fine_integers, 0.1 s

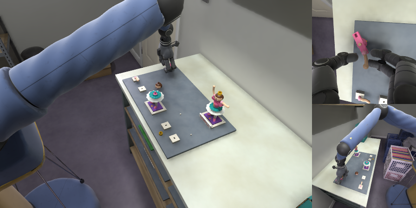R 913 105 51, 14 13 -98, -14 -98 -15, 26, tips 0 -26 159, 15 25 160, -15 20 159. Camera 252 -729 764, 42 59 -69, 82 -57 1
91323,10528,5111,-29894,2279,-2038,2638,0,-2625,15889,1517,2523,15989,-1517,2005,15893

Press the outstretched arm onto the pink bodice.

91336,10492,5085,-29890,2280,-2034,2748,0,-2567,15807,1517,2458,15979,-1517,2381,15943
